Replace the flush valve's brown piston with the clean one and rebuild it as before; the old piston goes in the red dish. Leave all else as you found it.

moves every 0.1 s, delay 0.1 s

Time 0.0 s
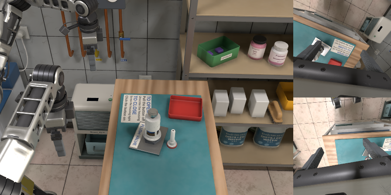C542 R443671402500600500487500599110e430628332 L453671496500600500487500599110e387623526

hold
B503500495
B509500481
B517499463
R502501499 L502501499 B524499448
L502501498 B529499439
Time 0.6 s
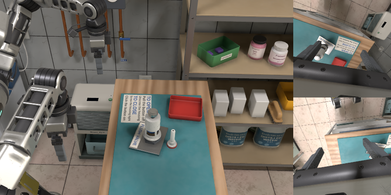C542 R446671396500600500494500600110e428628328 L463671489500600500494500600110e397623525

R500500499 B530498437
B528498442
L500499499 B522499452
L499499500 B515500467
B506500485
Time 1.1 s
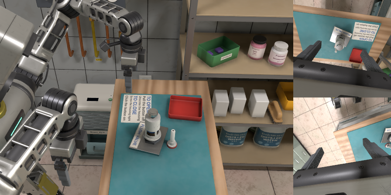C542 R454671377500600500516500599110e421628314 L492671464500600500516500599110e438623512

R500500502 L498500502
hold
hold
L501500500
hold
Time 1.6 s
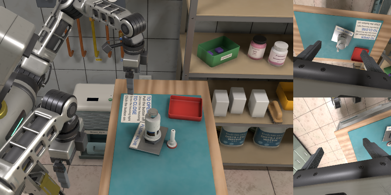C542 R454671377500600500517500599110e421628314 L492671465500600500517500599110e438623512

hold
hold
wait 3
L502501500499501499500
L503501501498502498500e496499502
L504502501498504497500
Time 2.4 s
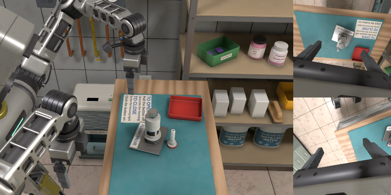C542 R454671377500600500517500599110e421629314 L493672465501600499518501598110e438623513

L505502501497504495500e493498504
L507502502496505494500e491498505
L507502503496506493500e490499506
L508502503496507492500e490499507
L510501503495508491500e489499507
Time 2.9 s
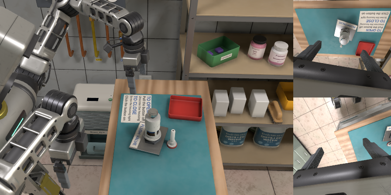C542 R454671377500600500517500599110e421628314 L496673466513599491529505596110e433622516

L511502504495509490500e487499508
L512501505495510489500e486500509
L512500505495510487500e485501509
L512500505495511485500e483502510
L513499506495512484500e482503511
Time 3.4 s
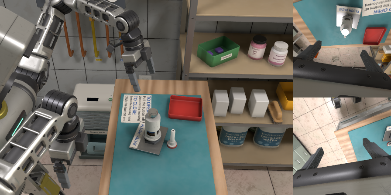C542 R454671377500600500517500599110e421628314 L502673468529593479545506589110e427622519

L513498506495512483500e482504512
L514496507496511481500e482505512
L516492509498510478500e482506512
L520488512500509474500e483508511
L523483514502507472500e484509511
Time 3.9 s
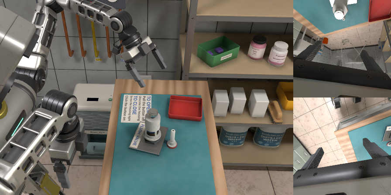C542 R454671377500600500517500599110e421629314 L511670473558573464564487576110e416626527

L523478515503506470500e486509511
L520474514504507469500e487510510
L515472512505507468500e487511510
L510470509506507466500e488512510
L503468505507508466500e488513510
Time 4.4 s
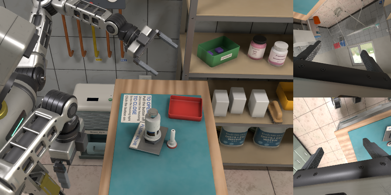C542 R454671377500600500517500599110e421628314 L521656480585532458552445565110e409632533

L497467503507508465500e489514509
L491464502509508462500e490517510
L487462506513507459500e492523512
L486463510518504458500e496528513
L486469510520501459500e500532513
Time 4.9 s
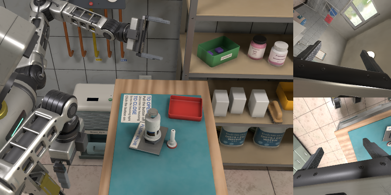C542 R454671377500600500517500599110e421629314 L516636483582479447504409542110e404643539

L484477505522500460500e504533511
L482484499523500461500e507533509
L480491492523501462500e511532507
L479498485522501462500e513530505
L479505480522502462500e518527502
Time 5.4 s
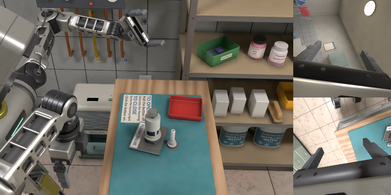C542 R454671377500600500517500599110e421628314 L507629482558454433444418508110e407657543

L479512476523503462500e520526501
L479518472523504463500e521523499
L479524468523505463500
L480529467523506464500
Re500500500 L482534467523508464500e526514493
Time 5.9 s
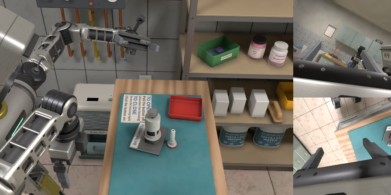C542 R454671377500600500517500599110e421628314 L494640465515462409402484490110e420673542

L484538469522509465500e527509491
L485543469524511464500e528507490
L489546472523512466500e527506489
L492544478522513468500e527500488
L495544483523514470500e524498488
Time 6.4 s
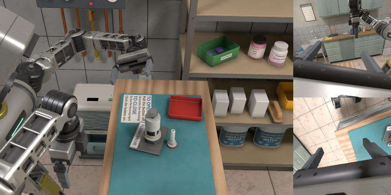C542 R454671377500600500517500599110e421628314 L488660451485499401410542513110e432676538

L498543488523514471500e524495487
L502542492522515473500e523495486
L506538497522515475500e522492486
L509535502522515476500e520490486
L511530506522514478500e518489485
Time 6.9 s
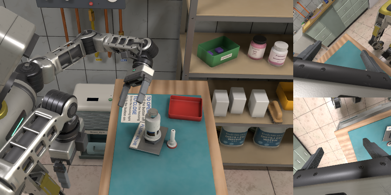C542 R454671377500600500517500599110e421628314 L489684447471554421454565561110e447673529

L513525509522513480500e517490486
L515521512521513482500e515488486
L516516514520512484500e513486487
L517511515520511485500e512486487
L516507516519510487500e509486489
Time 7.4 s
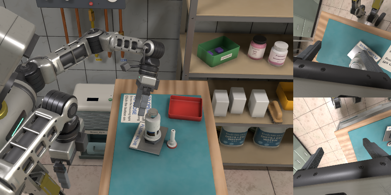C542 R454671377500600500517500599110e421628314 L497694453480588456492543590110e454666522

L515504516517509489500
L515501515516508490500
L514498514515507491500
L512496512513505492500
L511496511511504494500
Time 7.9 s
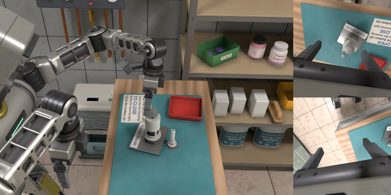C542 R454671377500600500517500599110e421628314 L505695461493599486511515598110e458660517

L509496510510504495500
L507496508508503496500
L505496505506502497500
L503497504504501498500
L502499502
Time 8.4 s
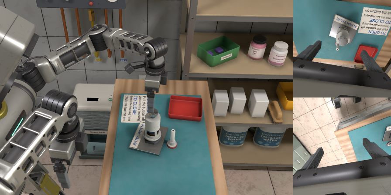C542 R454671377500600500517500599110e421628314 L509692465500600499516501599110e459658514

hold
L500500500
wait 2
R508502513500497497478 L500509500500500500460
R516505528499493493500 L500518500500500500460e499505503
R522511539499490490500 L500522501500500500466e498505504
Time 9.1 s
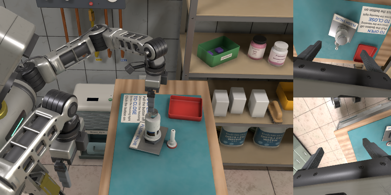C542 R457672381503600500513500599088e425627319 L509695465500600500516500599080e459659515

R525516544499488489500 L500518501
R526522545500488488500 L500510500
R525526544501488487500e520501531
R524529542502488487500e518503529
R523531541502487487500
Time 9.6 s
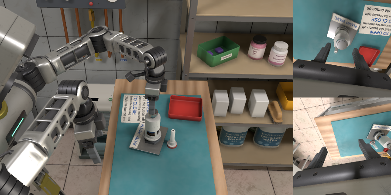C542 R470683404524597502492500600088e437627336 L509701466500600500516500599061e459660516

R523534540502487488500
R522536539503488488500
R521536539504488488500
R521537538505488488500
R521538537505488488500
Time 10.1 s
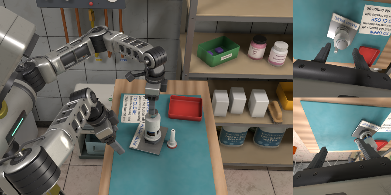C542 R482702426543589514469500595088e447636351 L509701466500600500516500599061e459660516

R519539536505487488500
R518539535506487488500
R518540535506488489500
R518541534507488489500
R517540533507488490500
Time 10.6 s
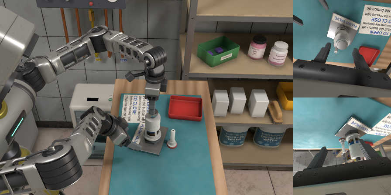C542 R492723446555576534448500585088e454653363 L509701465500600500516500599061e459660516

R513534527506490492500
R510526519505492494500
R506514510503496496500
R502505503
hold
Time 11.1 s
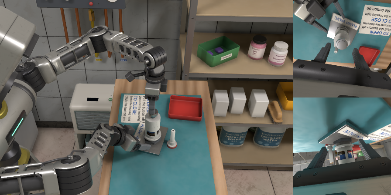C542 R498737457558566548436500577088e456666367 L509701465500600500516500599061e459660516

hold
R508507505 L500512500
R514514510 L499523499
R512519509e499523508 L500526500e500507502
R507520505e499526505 L500522500e499507502
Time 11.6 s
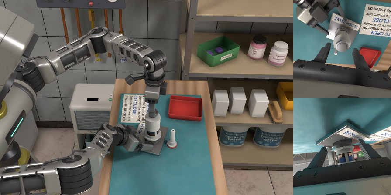C542 R501740459558566548436500577088e456669370 L509706465500600500516500599061e459662516

R503520502e499521504 L500513500
R500524500e498516503
R499526498 L502501501
hold
hold
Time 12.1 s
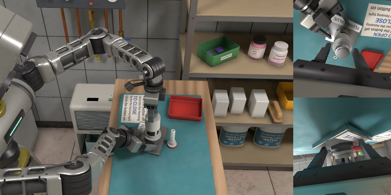C542 R503742461560562550436500577088e456677371 L508712465500600500516500599061e459664517

hold
hold
R497526496496500505500
L504502501
L505502502
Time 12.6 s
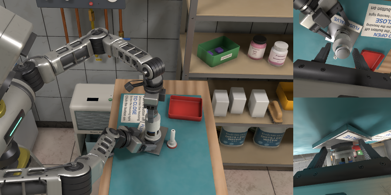C542 R503742461561562551436500577088e456677370 L508712465500600500516500599061e459664517

L505502502
hold
hold
hold
L502502501500500500460
L502502501500500500460
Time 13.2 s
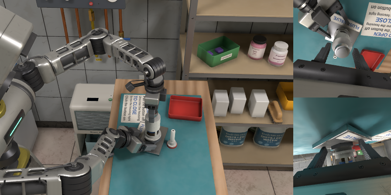C542 R503742461560562551436500577088e456677370 L509712465500600500516500599061e459664517

L503502501500500501460
L503502501500500501490
L503499501500500500490
R498526497 L503495501500500500490
L503490501
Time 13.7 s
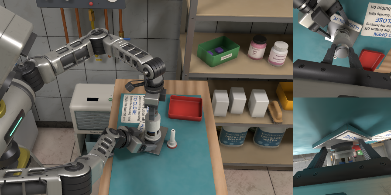C542 R503742461560562550436500577088e456677370 L509711465501600500517500599036e459664517

L503488501
L503489500500500501500
L503488501
L503490501
L502496501
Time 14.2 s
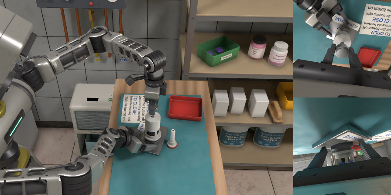C542 R503742461560562550436500577088e456677370 L509704465500600500516500599036e459661516

hold
hold
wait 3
L503504501
hold
hold
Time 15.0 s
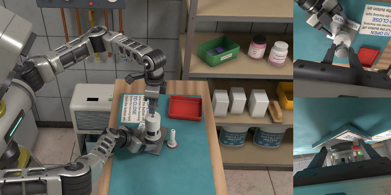C542 R503742461560562550436500577088e456677370 L509704465500600500516500599036e459661516

hold
L505502487
L507502471
L508504457
L509506450
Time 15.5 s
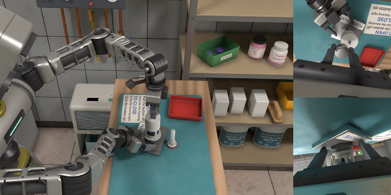C542 R503742461560562550436500577088e456677370 L510704457500600500516500599036e462661512

L510510448
L510513449
L509519451
L509524453
L508531457
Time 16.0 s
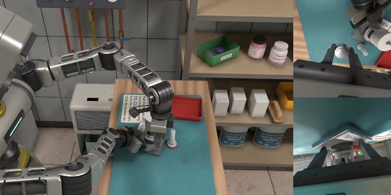C542 R503742461560562550436500577088e456677370 L513710429500600500516500599036e472662490

L508537462
L507544470
L505549478
L504551487
L504548493
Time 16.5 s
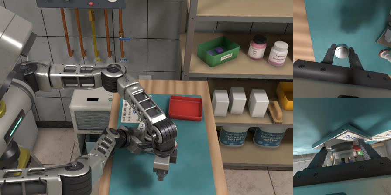C542 R503742461560562550436500577088e456677370 L515732411500600501516499599036e475672471

L503537498
L502524500
L502512501
hold
L502504501
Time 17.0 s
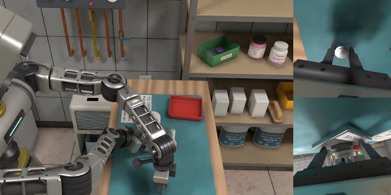C542 R503742461560562550436500577088e456677370 L516745410500600500517500599036e475680468

hold
L502504501500500500540
L502504501500500500540
L502504501500500501540
L502502501500500501514
hold
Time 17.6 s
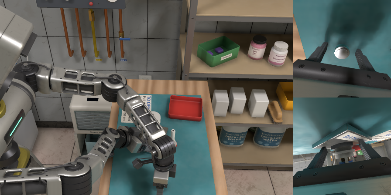C542 R503742461560562550436500577088e456677370 L516746410500600500517500599083e475680468

hold
L503501501
L503496501
L502490501
L502484501
L502477501
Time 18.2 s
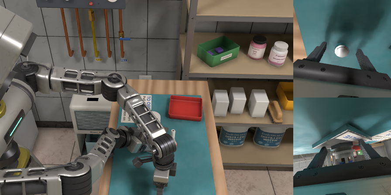C542 R503742461560562550436500577088e456677370 L516742410500600500517500599083e475678468

L502465505
L501455511
L500453521
L499457531
L498465539
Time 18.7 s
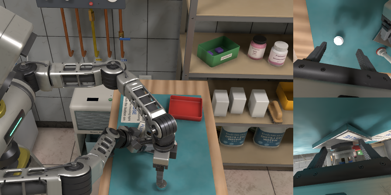C542 R503742461560562550436500577088e456677370 L515723414501600500517500599083e475668474

L497472545
L496479549
L496484552e485489542
L496490554e482493542
L496495555
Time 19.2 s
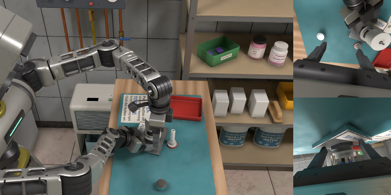C542 R503742461560562551436500577088e456677370 L512707439501600500517500599083e470661496

L496502554
L497511551
L499529534
L501545515
L502546504
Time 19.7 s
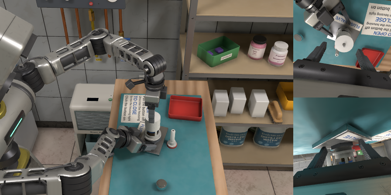C542 R503742461560562550436500577088e456677370 L509713465500600500517500599083e459666517

L503536501
L503521500
hold
hold
hold
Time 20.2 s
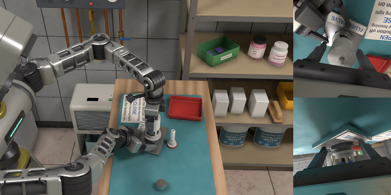C542 R503742461560562550436500577088e456677370 L509725465500600500516500599083e459670517

hold
L502502501500500500460
L502502501500500500460
L503502501500500500460
L503502501500500501490
L503503501499499501490
L503505501499495500490
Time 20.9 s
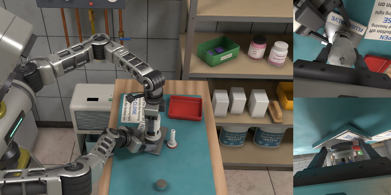C542 R503742461560562550436500577088e456677370 L509725465500600500516500599057e459670517

L503508501500487501500
L503508501499469501500
L503507501499454500500e499499501
L503507501499447500500e499497501
L503507501499446500500
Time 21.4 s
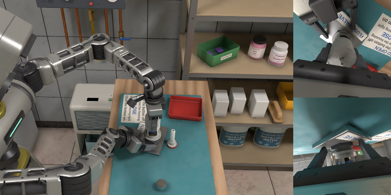C542 R503742461560562550436500577088e456677370 L509725465500600501467500594057e459669517

L503506501499447500500
L503506501499447500500
L503505501499447500500
L503505501500447500500
L503505501500447500500
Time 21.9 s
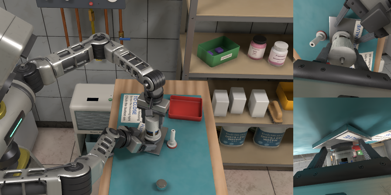C542 R503742461560562550436500577088e456677370 L509725465500600500406500533057e459669517

L503504501500446500500
L503504501500446500500e499497501
L503504501500447499500
L503503501500447499500
L503503501500447500500
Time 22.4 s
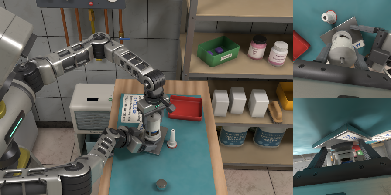C542 R503742461560562550436500577088e456677370 L509724465500600500427500432057e459669517

L503502501500447500500
L503502501500450500500
L503500501500462500500
L503498501500476500500
L503492501500488500500e500491499
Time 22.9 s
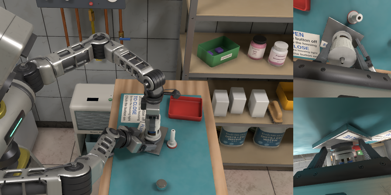C542 R503742461560562550436500577088e456677370 L509724465500600500502500400057e459669517

L503489501e500490499
L502493501e500497500
L502499501
hold
hold
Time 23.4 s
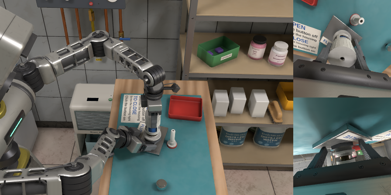C542 R503742461560562550436500577088e456677370 L509720466500600500509500400057e459667517

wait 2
L503491501
L503478501
L503466501
L503459501
L502457501
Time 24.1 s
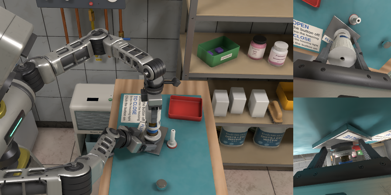C542 R503742461560562550436500577088e456677370 L509708466500600500509500400057e459662516

L504461498
L512473484
L521485468
L526500458
L528511455
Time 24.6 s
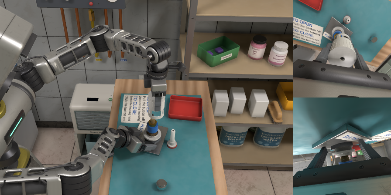C542 R503742461560562550436500577088e456677370 L514692456500600500509500400057e466655502

L527521457
L526528459
L523536464
L520543469
L517549477
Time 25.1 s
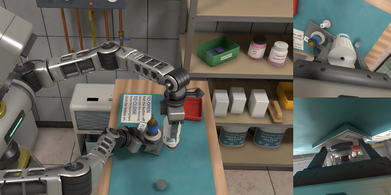C542 R503742461560562550436500577088e456677370 L526705433500600500509500400057e474661479

L514552483
L510553490
L506550495
L504539499
L503526500
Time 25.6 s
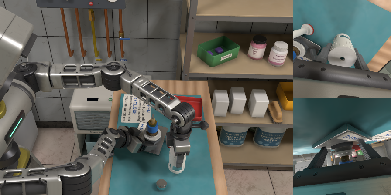C542 R503742461560562550436500577088e456677370 L530729426500600500509500400057e475672472

L502513501
L502505501
hold
hold
L502504501500500500524
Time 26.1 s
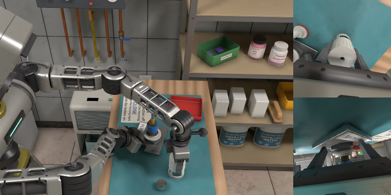C542 R503742461560562550436500577088e456677370 L530735426500600500509500400057e475675472

hold
hold
hold
L503496501
L503487501500500501500
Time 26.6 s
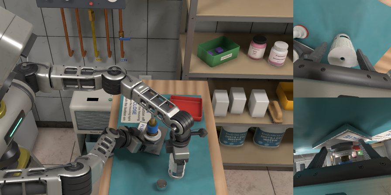C542 R503742461560562550436500577088e456677370 L530734426501600500509500400081e475675472

L502477501
L502468500
L500462505500500499500
L496460514500500498500e496475523
L490465527500500497500
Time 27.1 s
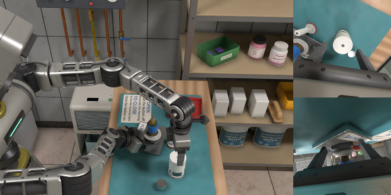C542 R503742461560562550436500577088e456677370 L529716428503600500509500400081e475665477

L484474537501500497500
L481484543501500496500
L480490545500500496500
L479495546500500497500
L478498547500500497500
